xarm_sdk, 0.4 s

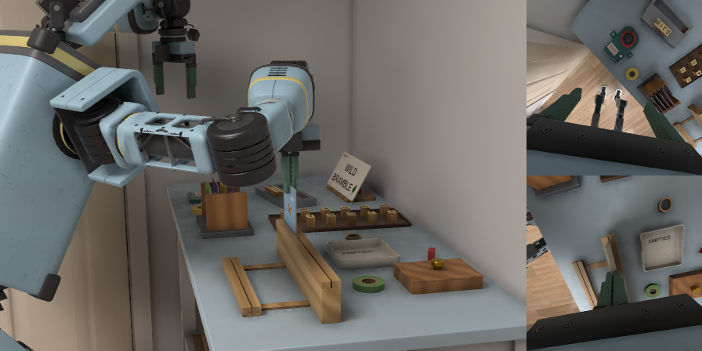R 358 -441 955, 0 0 -100, 82 -57 0, 1. L 481 53 1091, 0 0 -100, 0 -100 0, 110. Base. Camera -730 -1455 1317, 69 69 -22, 70 -71 -2
right.set_servo_cartesian([357.7, -440.8, 954.5, 179.9, -0.3, 55.1])
right.set_gripper_position(6)
left.set_servo_cartesian([480.5, 53.2, 1091.2, 180.0, 0.0, 0.0])
left.set_gripper_position(850)
base.move(0.0, 0.0, 0.0)

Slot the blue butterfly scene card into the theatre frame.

right.set_servo_cartesian([366.1, -418.7, 1009.1, 179.8, -0.3, 55.0])
right.set_gripper_position(0)
left.set_servo_cartesian([480.5, 53.3, 1091.2, 180.0, 0.0, 0.0])
